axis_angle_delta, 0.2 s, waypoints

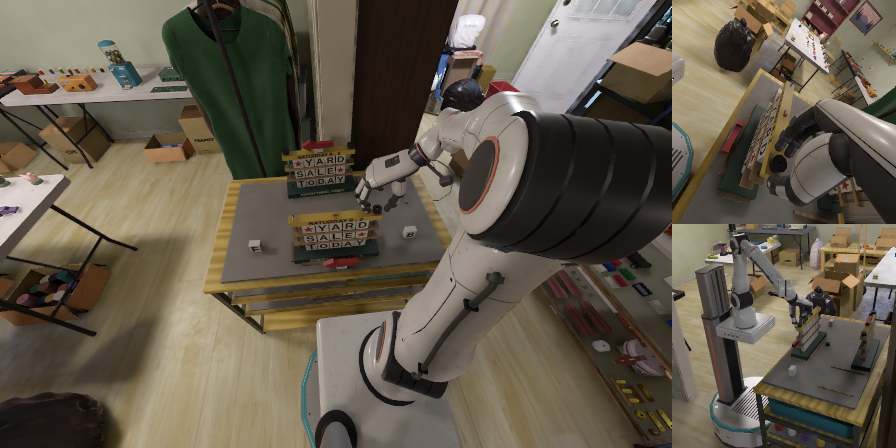R 479 -38 254, 2 0 -100, 17 99 1, 40, tips 21 36 177, 34 97 178, 9 97 178, -14 57 94, -30 55 85. Base. Head -6 53. Camera 16 148 798, 60 -6 -80, -11 -99 0

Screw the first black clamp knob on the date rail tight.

position: -0.1 0.0 -0.1; rotation: 0.07 0.76 0.65 1.2; thumb: 0.0 0.0 0.0; ring: 0.0 0.0 0.0; little: 0.1 0.0 -0.1
base: 0.0 0.0 0.0
